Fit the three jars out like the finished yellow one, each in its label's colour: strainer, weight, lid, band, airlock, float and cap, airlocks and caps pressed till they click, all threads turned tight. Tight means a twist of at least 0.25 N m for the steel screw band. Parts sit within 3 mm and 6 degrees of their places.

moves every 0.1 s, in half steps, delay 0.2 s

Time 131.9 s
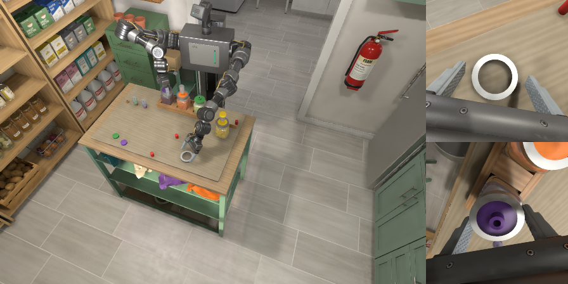C553 R417796581500600501532501405079e368700608 L457821466451582470448500585097e519754545

R500502500500618500500e501498502 L500508500500500500476
R500502500498618501500
R500502500498620501500
R500502500500620500500e500500500
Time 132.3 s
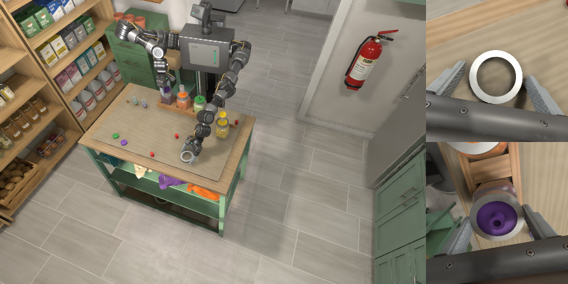C553 R417796582500600501457501410079e368700608 L457826466451582470448500586097e518757545

R499502498500618500500
R499502498498618501500
R499502498498618501500e502500499 L500498500
R499502498500620500500 L500486500500498500500
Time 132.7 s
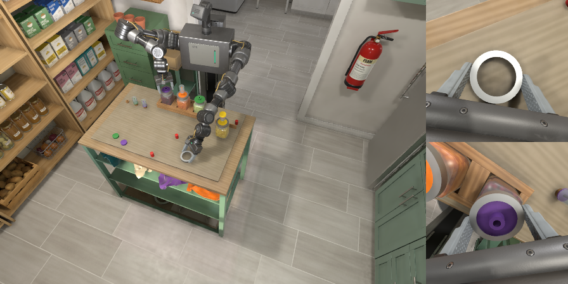C553 R418796582500600500405500469079e368700608 L457825466451582470448500586079e518757545

R499502498501618502500 L503468503500494500500
R499502498501616502500e504498499 L504446520500486500500
R499502498498616501500 L508428543500480500500
R498504501500616503500 L513430573500474500500e602432483
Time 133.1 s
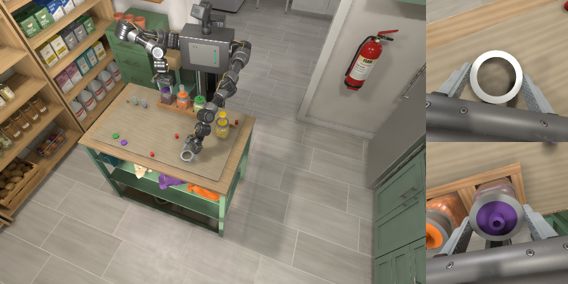C553 R418796582500600500413500548079e367701608 L458823466452582469447500585079e520754545

R497504500501614502500 L517442593501470502500
R497502500500614500500e504498499 L518452606501468502500
R497502500500616500500 L519454608502468499500
R497504500500618500500 L520456612502468499500
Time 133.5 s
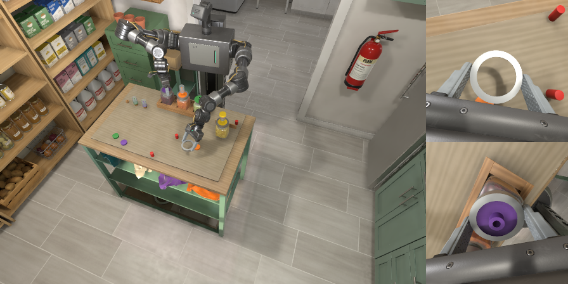C553 R418796581500600500474500597079e367701608 L460810479457582461433500574079e539741541

R497502500500618500500e503500497 L519458611502466499500
R497502500500616500500 L519458611502466499500e483434517
R498504501500616500500 L519458613503464497500e463414527
R498502501500598500500 L519458613503464497500e449394542
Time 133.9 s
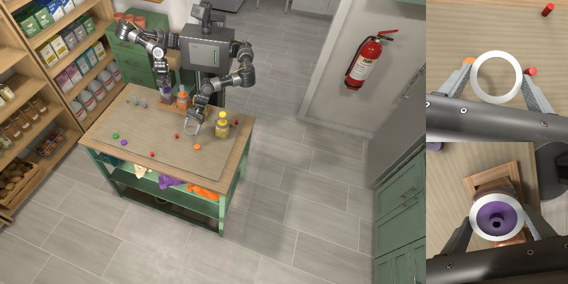C553 R418796581500600500552500586079e368700608 L464800500467581452418500557079e546732542

R498502501502578499500 L520458615502464499500e433376561
R498502501500546500500 L523458615502464499500e425366581
L525458614503464497500e424370598
L525458611503464497500e424384608
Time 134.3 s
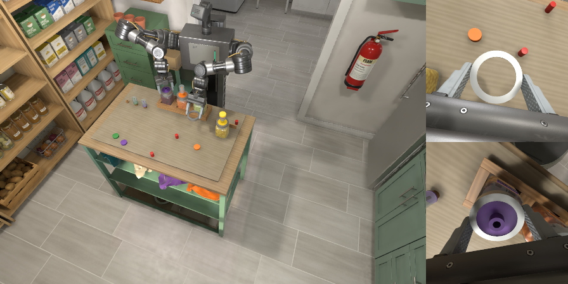C553 R418796581500600500596500529079e368700608 L469790525480581445406499533079e534705554

L523460609503464497500e433402611
L520472596503468497500e442432592
L517488578503472497500e453462565
R498502501502500499500 L511510549502480499500
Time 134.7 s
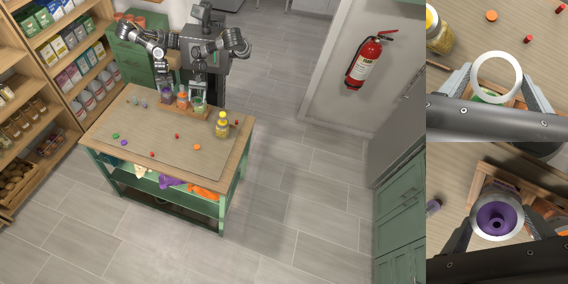C553 R418796581500600500597500525079e368700608 L473781547493581442401499510079e521685575

L507528526502486499500
L501526510
hold
hold
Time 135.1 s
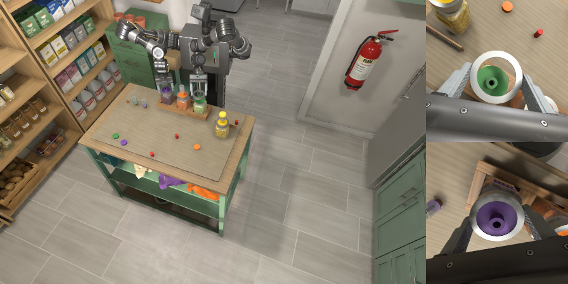C553 R418796581500600500597500525079e368700608 L475782556500582442400500499079e516684579

hold
L502514506
L503526513
L502532511
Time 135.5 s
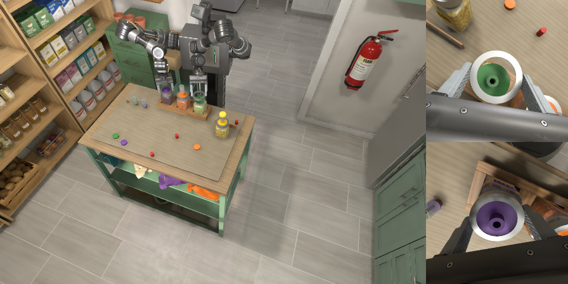C553 R418796581500600500597500525079e368700608 L475784556501582443400500498079e514685579

R498502501 L501528507500498500500
L501524502
L501522502
L500520500
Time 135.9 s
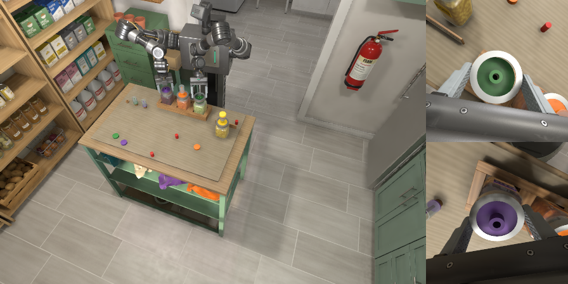C553 R418796581500600500597500525079e368700608 L476790558502582443400500497079e510688577

L498518501
L500512500
L500504500
hold
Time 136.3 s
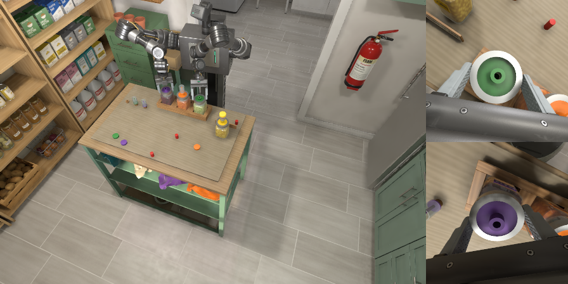C553 R418796581500600500597500525079e368700608 L476794558502582442400500497079e507691576

hold
R498502501500498500511 L500502500500500500513
hold
L500502500
R500502500
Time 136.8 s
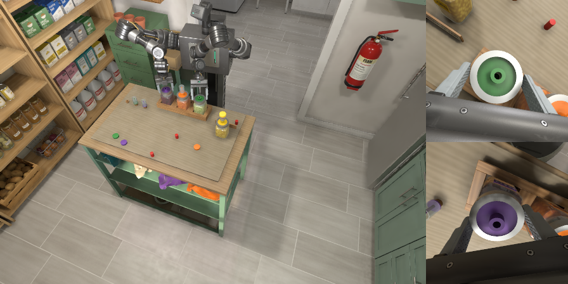C553 R418796581500600500597500525079e368700608 L476794558502582442400500497090e507691576

hold
hold
R500498500500482500500 L500500500503500500500
R500500500500450500500 L500500500508500501500
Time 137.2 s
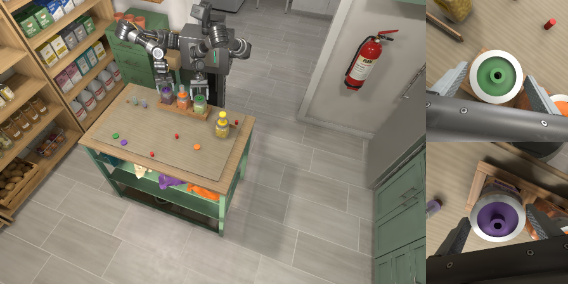C553 R417797581500600500597500526090e368700608 L476794558502582442400500497092e507692576

R500500500500420500500e503498500 L500502500518500500500
R500500500500400500500 L501504502530500501500
R502500499501390502500 L501506502538500501500
R503500500501386502500e502500499 L501504502541500501500e571512454
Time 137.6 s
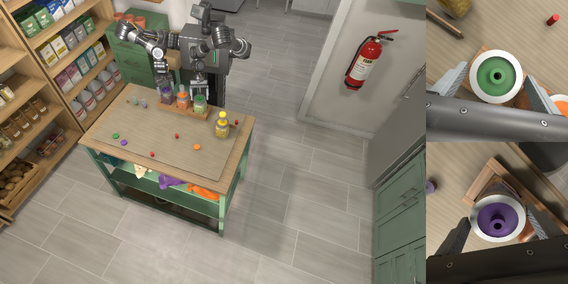C553 R417797582500600500580500560090e368700608 L476794558502586449400500497092e511692573

R502500499500384500500 L500504503542500503500
R498500501500384500500 L500502503542500503500
R498500501500384500500e500498500 L500502503541502501500
R500500500500386500500 L500500503535502501500
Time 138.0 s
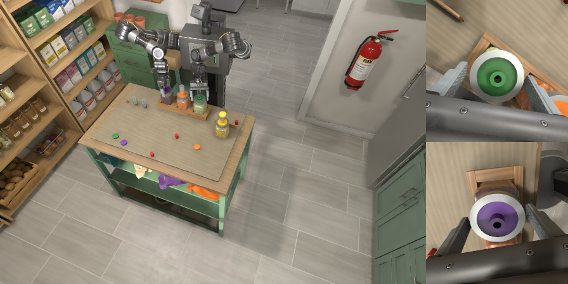C553 R418797581500600500514500599090e368700608 L476795559501597475400500497092e525694564

R500500500500386500500 L500500503527500500500
R501500502500386500500e501500502 L500500503517498501500
R498500501500384500500 L498500501508500501497
R500498500500386500500
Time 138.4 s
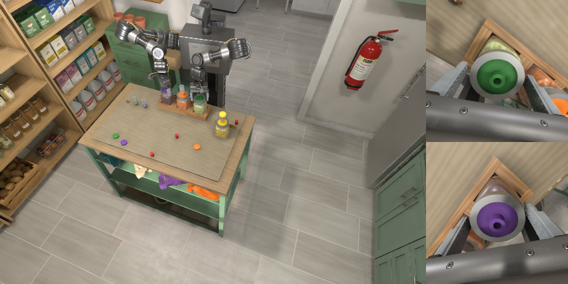C553 R418797581500600500439500579090e367701608 L476795559500600498400500497092e533699558

R500498500500386500500e500498500
R500500500500386500500 L502500499500498500485
R500500500500384500500
R500500500500384500500e500500500 L500500500500500500500
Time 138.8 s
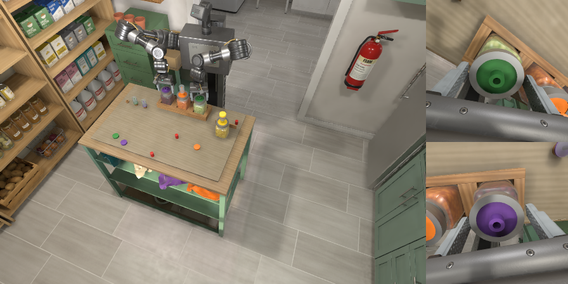C553 R417797581500600500401500513090e368701608 L476795559500600500400500498082e534700557

R500500500500384500500
R500500500500386500500 L500500500500500500494
R501500502500386500500e500500500 L500500500500516500500
R500500500500386500500 L500500500499546498500
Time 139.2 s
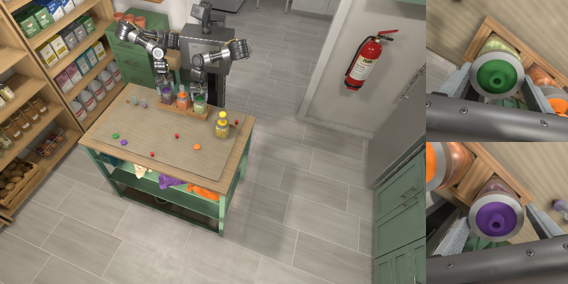C553 R417797581500600500422500437090e368701608 L476795559500600500400500497079e534700557

R500500500500396500500 L500500500499574498500
R500500500500416500500e501500502 L500500500500594500500e495486512
R500500500500444500483 L500500500500602500500
R500500500500472500500 L500500500499606498500
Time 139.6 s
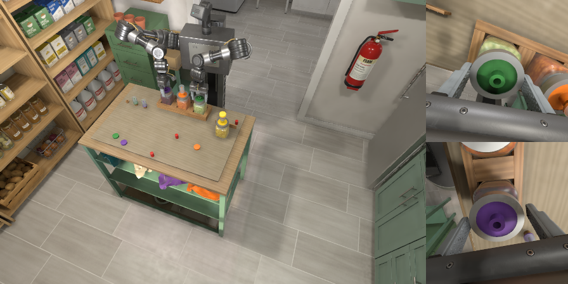C553 R417797581500600500485500401090e367701608 L476795559500600500405500532079e533700558

R500500500 L500500500499606498500
L500500500500606500500e493484514
L500500500500606500500
L500500500499606498500
